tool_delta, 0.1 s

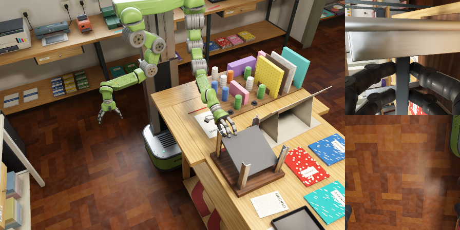R -500 1264 1268, -11 99 -8, 91 13 40, 126, tips 18 -74 147, 18 74 147, -18 74 147, -18 -74 147. L 242 1032 877, 38 33 -86, -13 94 31, 12, tips 18 14 146, 18 -14 146, -18 -14 146, -18 14 145. Base. Camera 2070, -4 70 71, 100 6 0

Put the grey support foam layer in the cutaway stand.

R500500500t500500500i500500500m500500500r500500500 L501531514490500500488t500495498i500508497m500507497r500493497
